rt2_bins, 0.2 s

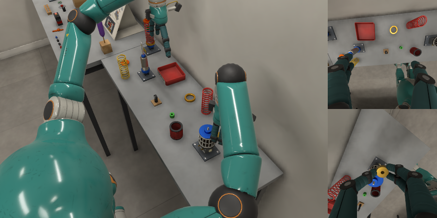R 529 4 156, 0 0 -100, -72 -69 0, 19, tips 0 -20 145, 12 16 147, -12 16 147. L 476 384 274, 0 0 -100, 0 -100 0, 126, tips 0 75 145, 12 -74 147, -12 -74 147. Base. Camera 240 -401 826, 18 64 -75, 94 -34 -7

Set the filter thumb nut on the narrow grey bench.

0 133 107 101 128 128 91 248 128 128 128 128 128 128 128 128 128 128 128 128 128 128 128 0 128 128 128 128 128 128 128 128 128 128 128 128
